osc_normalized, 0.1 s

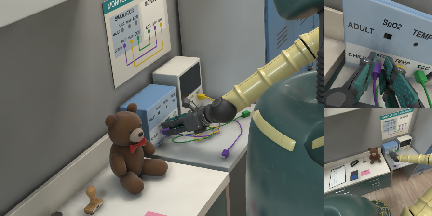R 875 -96 71, 79 45 -42, 50 -87 0, 18. Base. Camera -629 703 905, 81 -42 -41, -50 -86 -10

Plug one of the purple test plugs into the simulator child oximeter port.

[0.013, 0.009, -0.001, 0.000, 0.000, 0.000, 1.00, 0.000, 0.000, 0.000]
